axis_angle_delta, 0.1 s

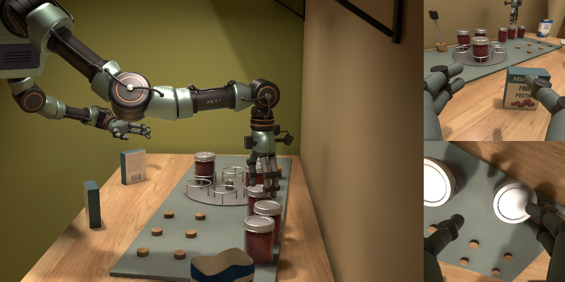R 520 -567 152, -1 0 -100, -19 -98 0, 79, tips 0 -49 145, 12 47 147, -12 47 147. L 511 176 144, 19 -97 -12, -98 -20 0, 79, tips 0 49 146, 12 -47 146, -12 -47 147. Base. Camera -283 -1656 587, 50 83 -23, 85 -52 -1

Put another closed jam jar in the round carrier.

right position: -0.6 -3.0 -0.9; rotation: 0.12 -0.39 0.91 1.1; gripper: 8.0; thumb: 0.0 -0.1 0.0; index: 0.0 0.1 0.0; middle: 0.0 0.0 0.0
left position: 0.0 0.0 0.0; rotation: -0.31 0.95 0.04 0.1; gripper: 7.9; thumb: 0.0 0.0 0.0; index: 0.0 0.0 0.0; middle: 0.0 -0.1 0.0
base: 0.0 0.0 0.0
